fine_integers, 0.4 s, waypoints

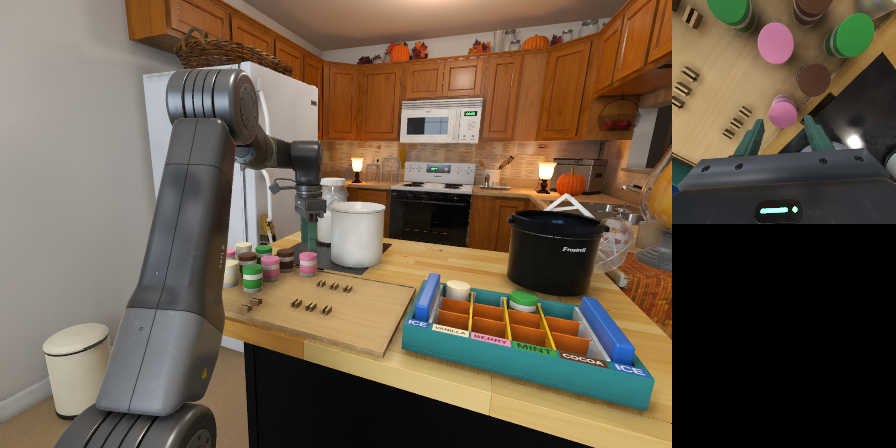R 491 395 101, 0 0 -100, 24 97 0, 57. Base. Camera 66 -331 337, 56 80 -22, 82 -57 2
49051,39453,10120,-3810,-31184,-50,5734,0,0,0

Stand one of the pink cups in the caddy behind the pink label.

48889,39313,6331,-3811,-31195,-51,5734,-1,-8,-1
